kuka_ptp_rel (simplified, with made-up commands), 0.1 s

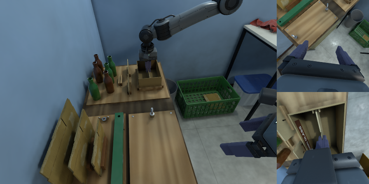R joints -4 -7 32 82 14 -75 75, 323 -414 72, 0 0 -100, -86 51 0, 2. L joints 44 47 -78 91 -43 -3 -148, 445 144 214, 10 -55 -83, -99 -10 -5, 94. Torso joints 726. Base. Camera 759 192 593, -37 -63 -68, -83 56 -7

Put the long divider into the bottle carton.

R: GRIP(16.0)
